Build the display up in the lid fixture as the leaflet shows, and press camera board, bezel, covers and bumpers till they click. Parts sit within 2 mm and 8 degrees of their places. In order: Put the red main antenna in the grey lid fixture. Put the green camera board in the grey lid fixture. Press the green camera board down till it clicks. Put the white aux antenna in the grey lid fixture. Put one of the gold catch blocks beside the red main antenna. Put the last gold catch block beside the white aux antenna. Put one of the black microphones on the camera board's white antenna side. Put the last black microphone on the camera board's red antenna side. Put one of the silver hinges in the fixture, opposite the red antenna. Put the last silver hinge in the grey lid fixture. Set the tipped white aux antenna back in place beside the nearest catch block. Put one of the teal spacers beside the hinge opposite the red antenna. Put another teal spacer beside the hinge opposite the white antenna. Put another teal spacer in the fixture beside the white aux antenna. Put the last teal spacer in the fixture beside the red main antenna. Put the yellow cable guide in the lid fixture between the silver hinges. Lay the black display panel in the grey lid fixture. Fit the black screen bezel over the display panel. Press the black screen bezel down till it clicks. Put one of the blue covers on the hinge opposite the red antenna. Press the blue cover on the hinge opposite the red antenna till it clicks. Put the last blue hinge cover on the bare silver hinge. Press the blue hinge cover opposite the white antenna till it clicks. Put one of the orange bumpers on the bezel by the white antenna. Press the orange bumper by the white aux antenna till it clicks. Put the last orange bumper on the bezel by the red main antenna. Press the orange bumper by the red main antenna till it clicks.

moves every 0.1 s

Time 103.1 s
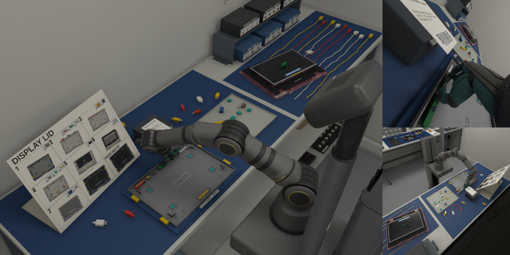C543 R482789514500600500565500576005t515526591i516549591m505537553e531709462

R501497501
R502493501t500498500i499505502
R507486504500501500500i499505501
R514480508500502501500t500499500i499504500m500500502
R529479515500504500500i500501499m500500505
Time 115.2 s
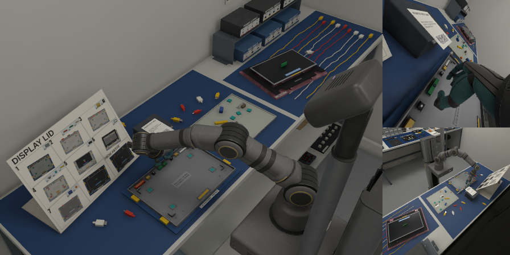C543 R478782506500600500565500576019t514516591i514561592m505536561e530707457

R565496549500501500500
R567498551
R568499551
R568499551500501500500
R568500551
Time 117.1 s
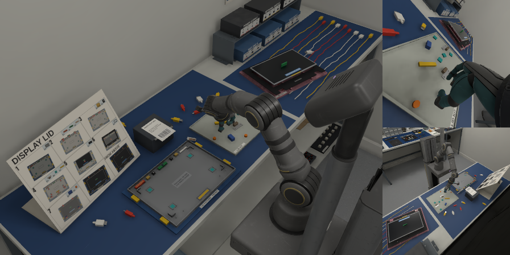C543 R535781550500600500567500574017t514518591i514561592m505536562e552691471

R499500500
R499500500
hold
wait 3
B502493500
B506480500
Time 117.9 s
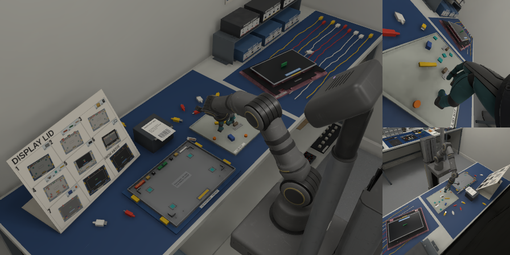C543 R535781551500600500567500574017t514518591i514561592m505536562e552691472

B511464501
B515452501
B518445501
B519443501
B517446502
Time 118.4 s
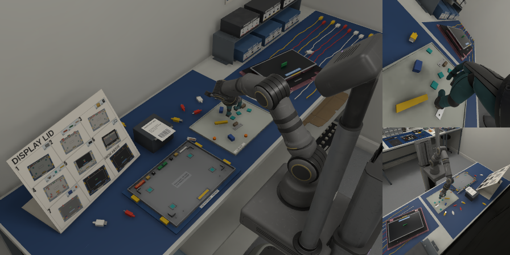C543 R546781576500600500567500575017t514518591i514561592m505536562e562691494

B514454501
B511466501
B506481500
hold
hold
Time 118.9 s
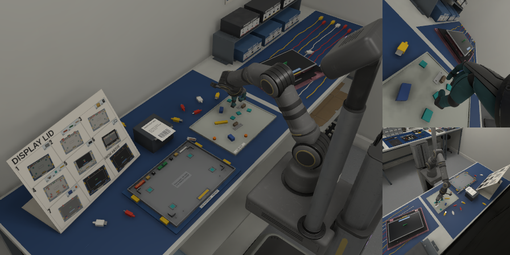C543 R550781587499600500566500575017t514518591i514561592m505536562e568691508

hold
hold
hold
hold
R501500501
R507499506
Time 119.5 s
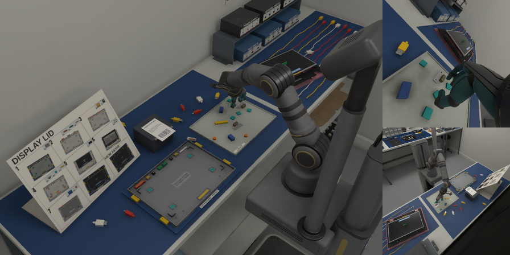C543 R550781587500600500566500575017t514518591i514561592m505536562e568691508

R515500511500501500500
R523502517
R526505519500502500500
R521509515
R512511509
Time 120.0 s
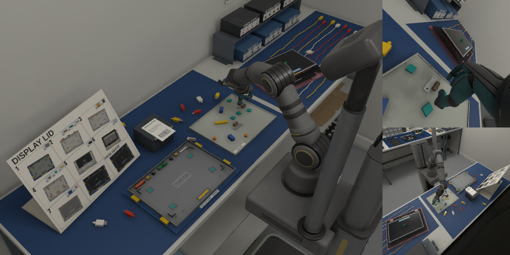C543 R559783593500600500568500573017t514518591i514561592m505536562e569692511

R505508504
hold
R500501501
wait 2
R498503501
R496507502500499500500
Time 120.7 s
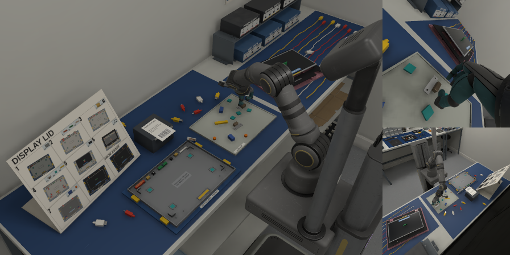C543 R559785594500600500568500573017t514518591i514561592m505536562e568694513

R496512502
R497515502
R499515501
R499512501
R500508500
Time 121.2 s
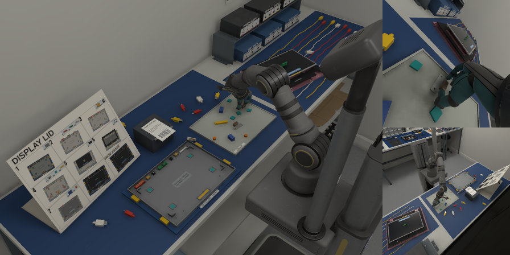C543 R558790594500600500567500574017t514518591i514561592m505536562e566696514

hold
hold
Rt500501500i500497500
Rt500503500i501495500
Rt500503500i501495500
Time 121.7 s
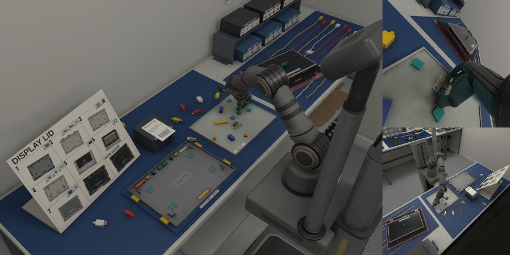C543 R558791594500600500567500574014t514520591i514557592m505536562e565697515

Rt500503500i500495500
Rt500503500i500495500
Rt500499500i500499500
Rt500502499i501497498m500500499
Rt500506497i501494496m500500498
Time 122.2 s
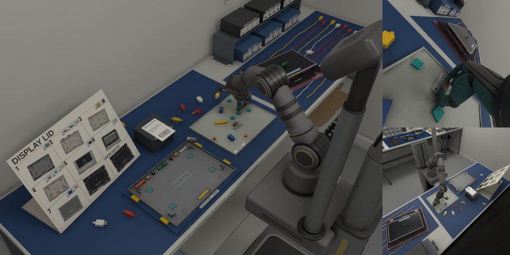C543 R558791594500600500567500574011t514521591i515554592m505536562e565697515

Rt501509497i502492496m500500497
Rm500500497
Rt501509497i502490496m500500497
Rm500500497
hold
Rm500500497
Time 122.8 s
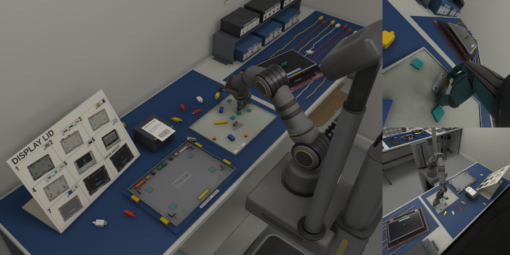C543 R558791594500600500567500574010t514522591i515554592m505536556e565697515

hold
hold
R500496500m500501498
R500491499
R498484495
R494478487
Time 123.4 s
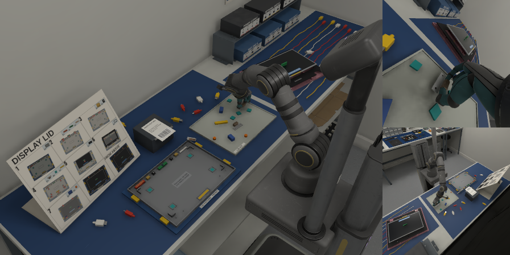C543 R558788593500600500567500574010t514522591i515554592m505537553e566696514

R487476472
R480477458
R474484444
R471491435
R469497430500499499500
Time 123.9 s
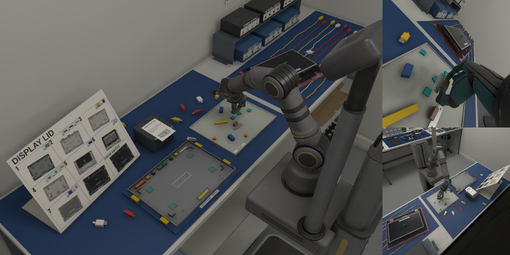C543 R549781573499600501567500574010t514522591i515554592m505537553e569688502

R468499428
R468500428
R468500429
R468500429499500500500
R467500429
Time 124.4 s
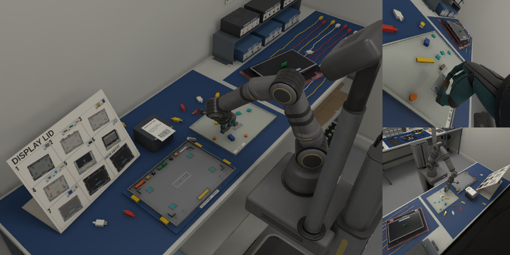C543 R536781544500600501566499575010t514522591i515554592m505537553e572684491

R467500428
R467500428499499500500
R468500428
R468500429
R468500429
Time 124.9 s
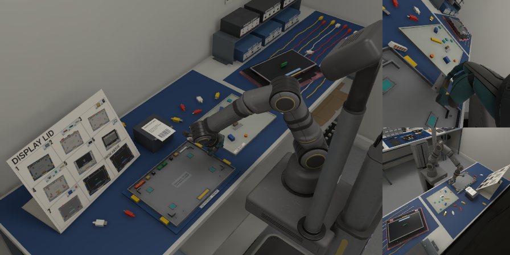C543 R522781514500600501566500575010t514522591i515554592m505537553e569685483

R468500429
R468500429
R468500429
R468500430499499500500
R468500430
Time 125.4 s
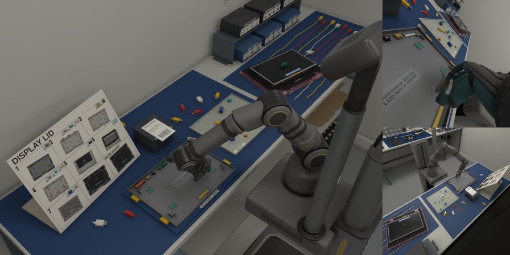C543 R509781484500600500565499576010t514522591i515554592m505537553e560691475

R468500430
R469500430
R470500434
R473502440
R479506453
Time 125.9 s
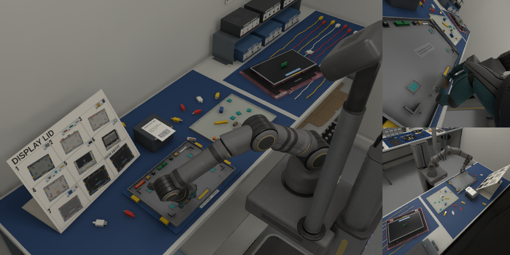C543 R497781456501600500565499576010t514522591i515554592m505537553e550705463

R485510467
R492511482
R496509493
R499506499500499500500
hold
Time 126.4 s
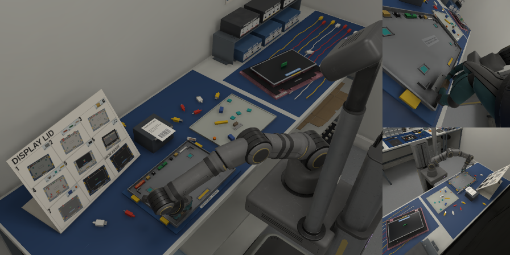C543 R494785449501600500565500576010t514522591i515554592m505537553e546714459

R500500501
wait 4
R501499502
hold
hold
hold
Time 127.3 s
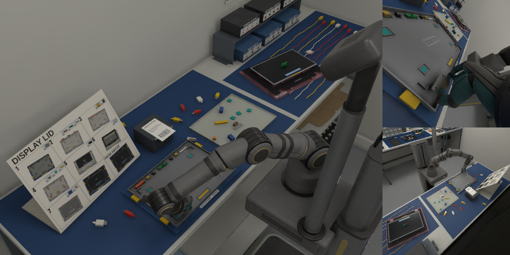C543 R494785449501600500564499576010t514522591i515554592m505537553e546714459

hold
R500500500500501500500
R501501500
R501504500
R501506500
hold
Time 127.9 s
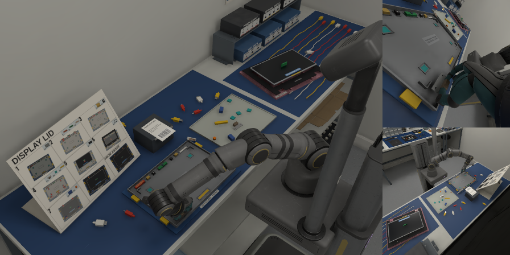C543 R494787449501600500565499576010t514522591i515554592m505537553e546714459

R500503501
hold
Rt502509496m500501499
hold
hold
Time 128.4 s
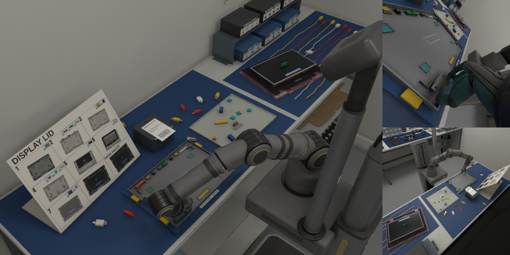C543 R494787449501600500565499576011t516522591i515554592m505538552e546715458

R500501501
R500504501e498502503
R500506501500501501500
R501507501
hold
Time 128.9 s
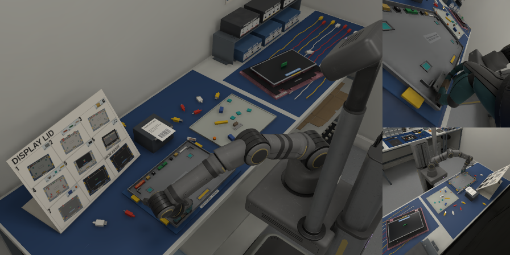C543 R494789449500600500566500575011t516523591i515555592m505538552e545715459

R500503501
hold
hold
hold
R500497501
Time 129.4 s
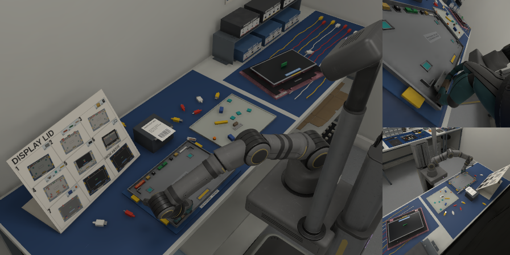C543 R494789449500600501566500575011t516523590i515555592m505538552e545715459

R500492501
R500488501
R500486502
R501489501
R500494501
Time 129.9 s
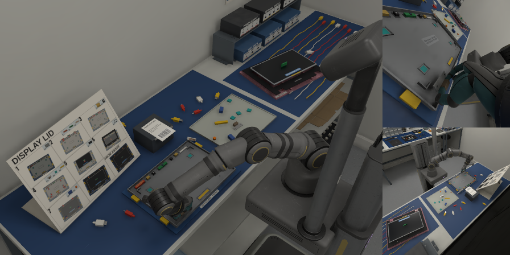C543 R494785449500600500566500575011t516523591i515554592m505538552e546714459

hold
R500499501
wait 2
R500499507t499508497i501491496
R499500514t499507497
R497499525
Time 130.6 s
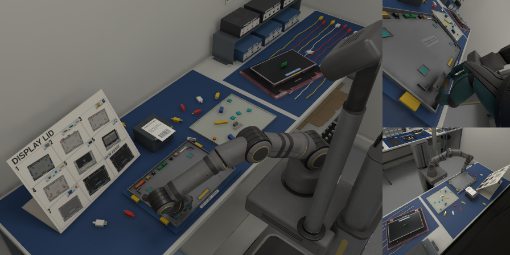C543 R494785450500600500566500575011t515523591i515555592m505538552e546713460

R496499533t500506497i501492496
R495499539i501492497
R495500541
R495500539
R496500535
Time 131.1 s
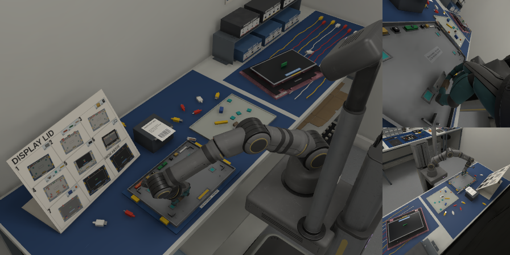C543 R492785465500600500566500575011t515523591i515555592m505538552e546710466

R497503525
R499507515
R500511507
R500511503t500504498i501494497
R500508502t500501499i500498499
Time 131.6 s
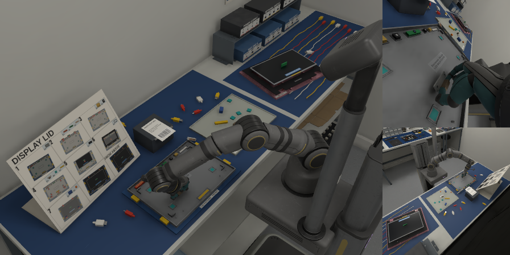C543 R491788471500600500566500575011t515523591i515555592m505538552e545710468

Rt500499500i500501500
Rt500498500
Rt500497500i500502500
Rt500497500i500502500
R500499500t499496500i499504500
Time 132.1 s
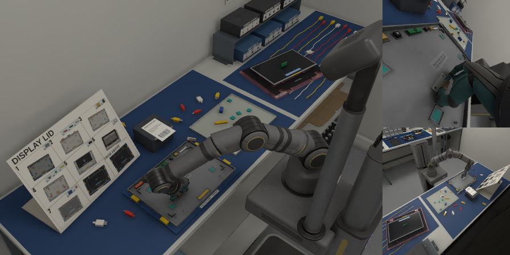C543 R491789472500600500566500575015t515520591i515557592m505538552e545710468

Rt499498500i499504500m500499502
Rm500498506
Ri500501499m500499507
Rm500499506
Rm500500505
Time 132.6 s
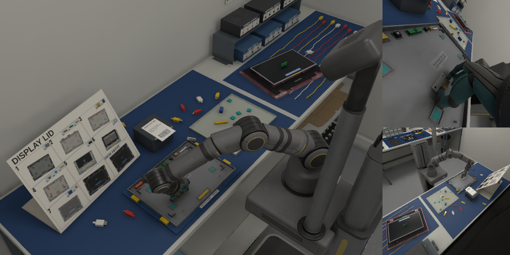C543 R491789471500600500566500575018t514518591i514560592m505536559e545710468

hold
hold
R501491501
R501483501t499500500
R501476500499499500500
